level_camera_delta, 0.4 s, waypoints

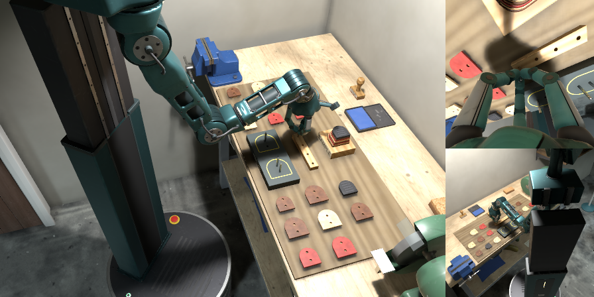R 239 958 927, 0 100 0, -69 0 -72, 1, tips 0 -8 151, 8 5 151, -8 4 151. Base. Camera 1870, -1 75 66, 100 1 0

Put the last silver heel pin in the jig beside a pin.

R495473498500500500499t500509495i487493492m513493492 B500500500
